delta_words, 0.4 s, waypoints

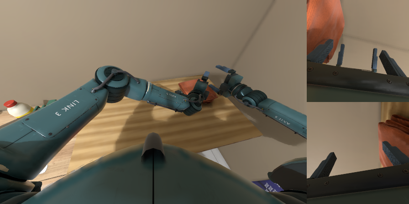R 346 341 485, -37 12 92, 4 99 -11, 109. L 258 344 431, 52 12 85, 7 -99 9, 110. Base. Head 0 49. Camera 1279, 0 75 66, 100 0 0

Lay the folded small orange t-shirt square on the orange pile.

R left 1 down 9 near 112 ccw 11 L right 20 down 11 near 76 B500500500
